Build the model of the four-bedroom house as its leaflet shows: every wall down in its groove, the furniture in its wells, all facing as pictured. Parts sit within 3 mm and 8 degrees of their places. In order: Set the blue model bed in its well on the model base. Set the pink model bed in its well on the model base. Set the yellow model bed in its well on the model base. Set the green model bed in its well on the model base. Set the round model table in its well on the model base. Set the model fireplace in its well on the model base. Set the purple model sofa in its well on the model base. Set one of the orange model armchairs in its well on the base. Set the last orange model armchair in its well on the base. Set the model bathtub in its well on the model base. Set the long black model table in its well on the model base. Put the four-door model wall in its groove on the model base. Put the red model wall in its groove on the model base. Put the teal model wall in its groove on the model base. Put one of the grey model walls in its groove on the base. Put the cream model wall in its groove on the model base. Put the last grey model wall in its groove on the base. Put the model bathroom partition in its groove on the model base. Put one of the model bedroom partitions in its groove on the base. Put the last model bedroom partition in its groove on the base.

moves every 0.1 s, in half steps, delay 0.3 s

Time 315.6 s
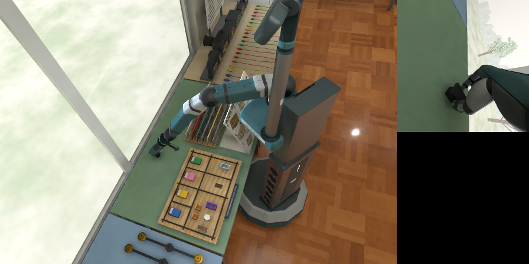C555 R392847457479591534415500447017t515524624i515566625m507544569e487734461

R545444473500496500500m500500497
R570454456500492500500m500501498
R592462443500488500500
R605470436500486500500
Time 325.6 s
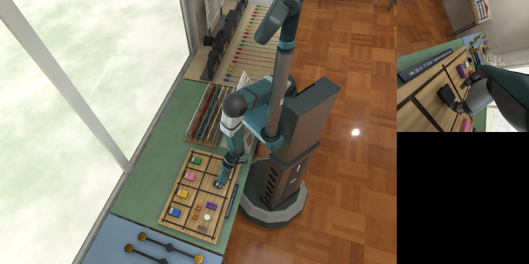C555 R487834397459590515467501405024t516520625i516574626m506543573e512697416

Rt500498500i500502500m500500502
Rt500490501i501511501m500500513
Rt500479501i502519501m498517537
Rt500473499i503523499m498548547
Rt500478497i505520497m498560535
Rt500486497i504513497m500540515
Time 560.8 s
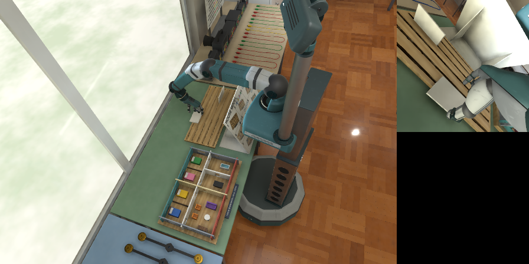C555 R455840526496599490594500465049t515503624i515592625m506543574e488729506

Ri500501500m500500501
Rt500496500i502505501m499501512
Rt500491500i504511500m498511532
Rt500487499i505510500m498539547
Rt500488499i504510499m499559538
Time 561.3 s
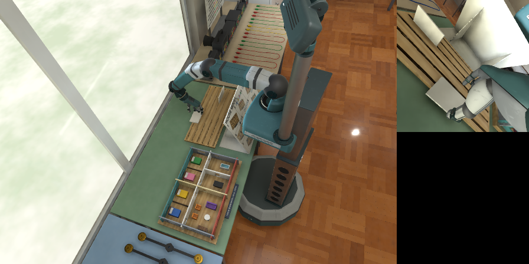C555 R455840526496599489594500466049t515503624i515590625m506543575e488729506

Ri503506499m500552519
Rm500525502
Rm500511499
hold
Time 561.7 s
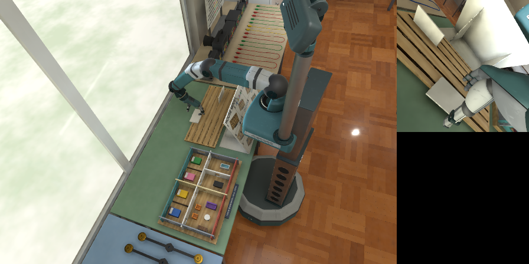C555 R455840526496599489594500465092t515489623i520604625m504588625e488729506

R498496494498494502500t500514501i500489501m500489500
R491492482494484508500t500517501m500488500
R485486467491472516500t500515501i500487500m500488500
R480482451487458523500t500506500i500496500m500495500
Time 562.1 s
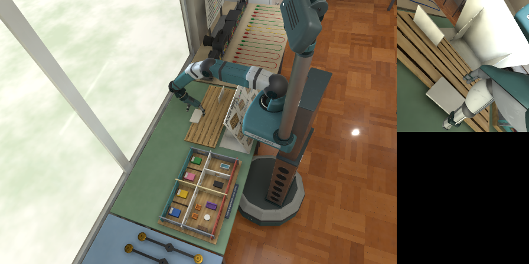C555 R455840526496599489594500466096t515489623i521605624m504606625e488729506

R474478443485450527500t500503500i500495500m500495500
R472476441485448527500t500503500i500499500m500499500
R472474441485446525500t500507500i500496500
R472476441485444525500t499500500m500498500
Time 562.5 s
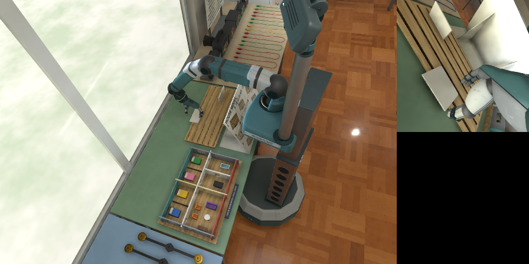C555 R451837518487597479599511489072t515505624i521592625m504592625e487721502

R470476441487444525500t500498500m500497500
R470476441487444523500
R468476441489444522500
R468476441489444522500
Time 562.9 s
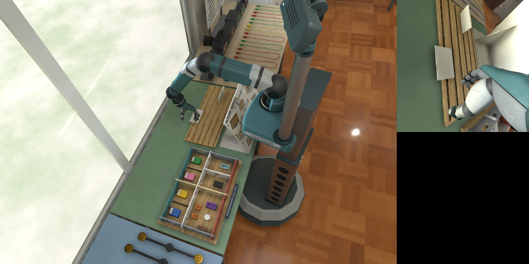C555 R444831504481591462591531527065t515509624i521588625m504590625e486709494

R468476441491442520500
R468476443491442520500
R468476443493442520500
R468476441493442518500
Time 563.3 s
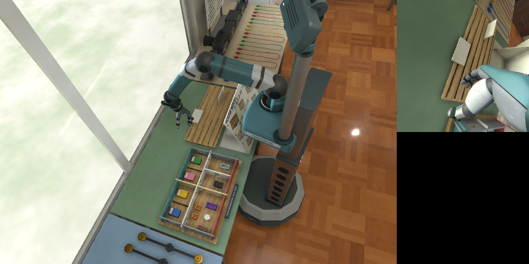C555 R437826490486584448567547558067t515506624i521588625m504588625e486701485

R470478445495448516500
R474480453497454514500
R479484465496464512500
R485488475498474508500
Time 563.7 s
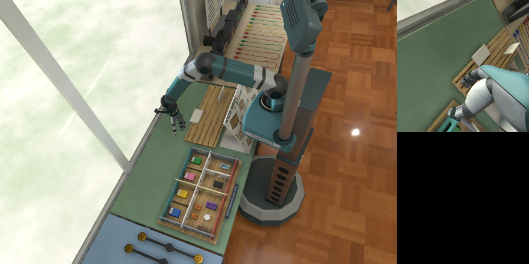C555 R431821477499580440530558576067t515506624i521588625m504588625e486697477

R491494486500486506500
R496498494500494502500
hold
hold
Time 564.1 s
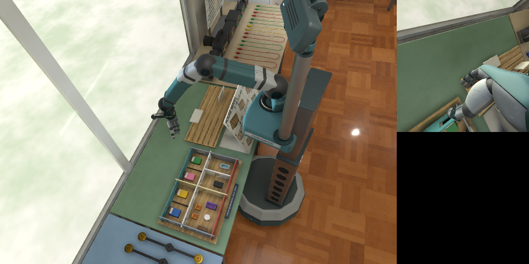C555 R427818469508579439506561579067t515506624i521588625m504588625e486695473

hold
hold
B497500496
B488500485
B476501471
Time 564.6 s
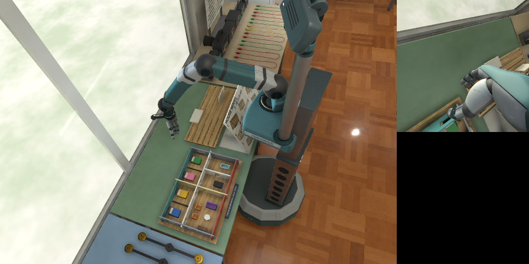C555 R427818469508579439505561579067t515506624i521588625m504588625e486695472

R506496502 B463501461
B453501453
R502498500 B447502442
B444502434
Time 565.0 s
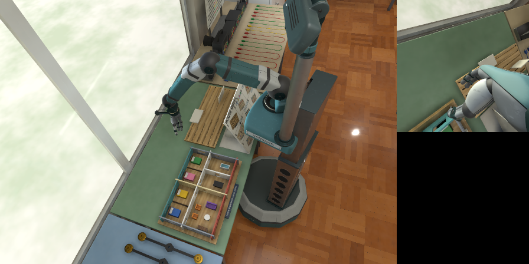C555 R434818477504579439511561579067t515506624i521588625m504588625e491695475

B443502433
B446502436
B452502442
B461501452
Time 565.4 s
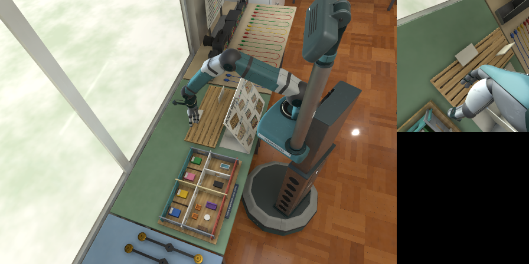C555 R458818489492579439525561575067t515506624i521588625m504588625e513695476

B472500466
B485500482
R497502499500500500500 B499499489
R496502497 B514499482
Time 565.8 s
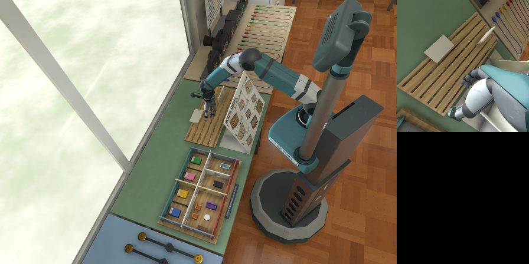C555 R481817495482579441537561570067t515506624i521588625m504588625e534694474

R497502504 B528499464
B539498447
R502502508 B548496435
B554496430
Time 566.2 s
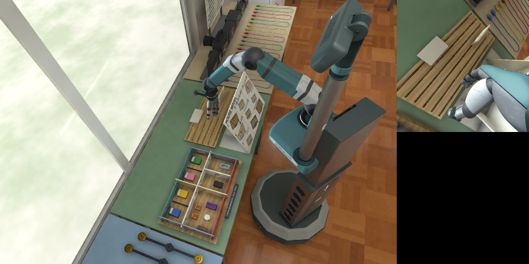C555 R483817501479579442540561569067t515506624i521588625m504588625e537694476

B556496432
B553496435
B546497442
B536497456
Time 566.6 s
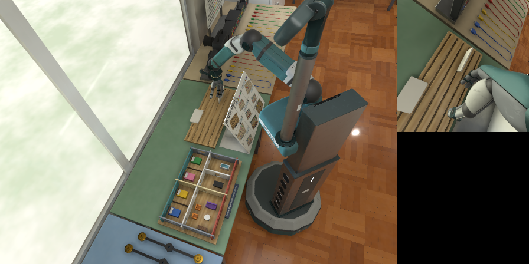C555 R491818543469579447552561560067t515506624i521588625m504588625e539694505

B525498472
R498498496 B511499490
R495498493
hold
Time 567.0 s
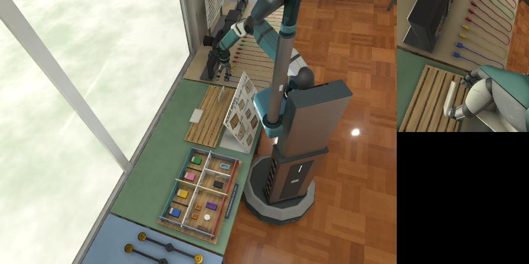C555 R504818578461579453561561550067t515506624i521588625m504588625e546694534

hold
hold
R502500501
hold
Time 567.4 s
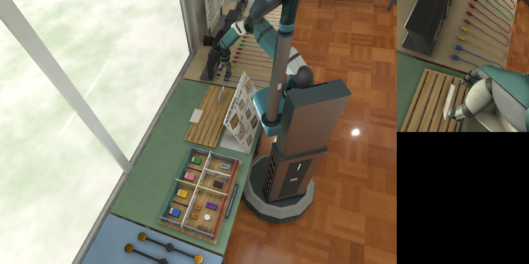C555 R504817579461579453562561550067t515506624i521588625m504588625e546695538

hold
hold
R489506491503488503500 B500500500
R477510478505476507500
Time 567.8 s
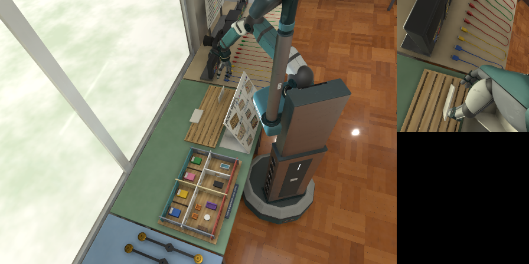C555 R504817579461579453562561550067t515506624i521588625m504588625e547694538

R465516465506462508500
R455522457509452511500
R449524452512444510500
R449524449512442510500
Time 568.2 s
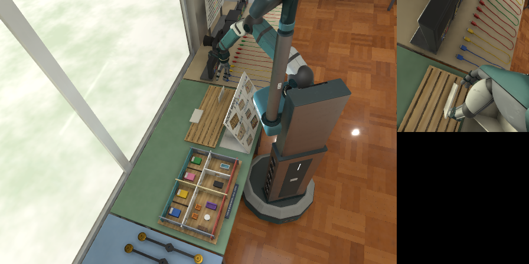C555 R501819576464579450553561559067t515506624i521588625m504588625e545694537

R449522449512442510500
R448522447515444510500
R449524446515444510500
R449524446515444510500
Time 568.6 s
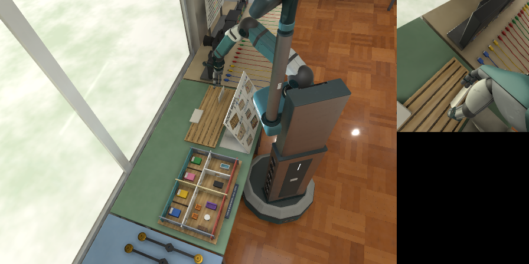C555 R491824565480581445520558579067t515506624i521588625m504588625e539696532

R449524446516444509500
R447522445516444509500
R449522443516444509500
R449524443518444507500
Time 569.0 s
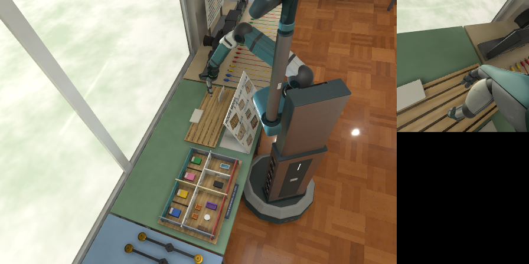C555 R480830554497586450480549585067t515506624i521588625m504588625e532698526

R450524442519444508500
R450524442519444508500
R451522440519446508500
R453522441519448508500
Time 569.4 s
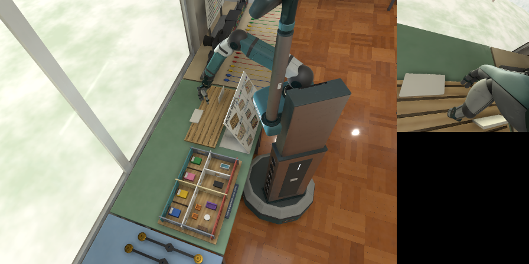C555 R470835543511592463444537574067t515506624i521588625m504588625e525702519

R458520448518454507500
R465518457516464506500
R478512468512474505500
R485508477507482504500
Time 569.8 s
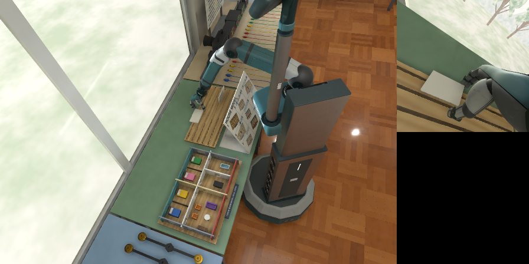C555 R460840532517597483417523550067t515506624i521588625m504588625e519707511

R492504488
R497502495502498501500
hold
R500500500500500500500
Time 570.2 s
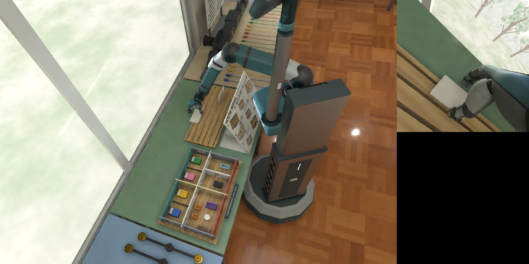C555 R455843527517598494408518536067t515506624i521588625m504588625e517710507

hold
hold
hold
R501514498
R501528498
